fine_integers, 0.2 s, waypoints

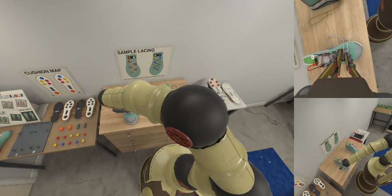R 439 256 1056, 26 -25 -93, -94 14 -30, 12. Camera 43 190 1735, 57 -10 -82, -16 -99 1
43928,25578,105627,-19534,23409,-5727,1201

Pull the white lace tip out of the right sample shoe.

43908,25694,106025,-19577,23424,-5919,1195
